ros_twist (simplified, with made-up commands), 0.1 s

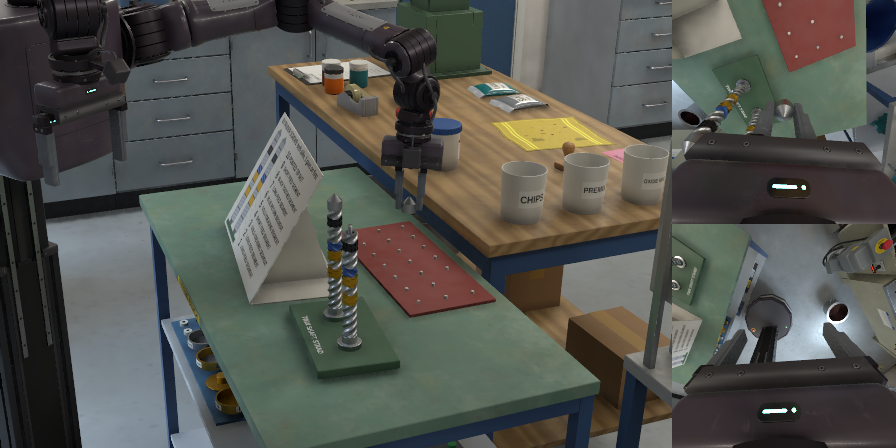R 396 -199 468, 0 0 -100, 0 -100 0, 110. L 545 419 237, 2 -10 -100, 88 47 -3, 27. Base. Camera 1398 -1026 924, -53 75 -40, 82 58 0

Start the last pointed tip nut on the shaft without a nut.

right_twist: {linear: {x: 0.000, y: 0.000, z: 0.000}, angular: {x: 0.00, y: 0.00, z: 0.00}}
right_gripper: {position: 0.110}
left_twist: {linear: {x: 0.013, y: -0.092, z: 0.065}, angular: {x: 0.02, y: 0.04, z: 0.69}}
left_gripper: {position: 0.000}
cmd_vel: {linear: {x: 0.000, y: 0.000}, angular: {z: 0.00}}
